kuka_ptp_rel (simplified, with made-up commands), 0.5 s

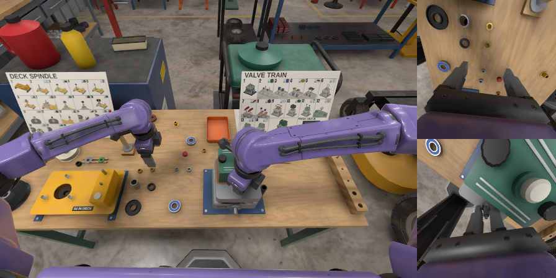R joints 112 39 66 132 -59 -85 -118, 337 -91 190, 0 0 -100, 78 -63 0, 19. L joints 79 53 90 105 -68 -100 -5, 487 212 131, 0 0 -100, 100 2 0, 80. Torso joints 808. Base. Camera 124 1 716, 60 1 -80, 1 -100 0

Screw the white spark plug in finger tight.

R: PTP_REL {A1 -4.97, A2 1.38, A3 4.61, A4 0.04, A5 -0.34, A6 -4.81, A7 -36.03}
L: PTP_REL {A1 0.08, A2 0.03, A3 0.02, A4 0.05, A5 0.12, A6 -0.10, A7 0.04}
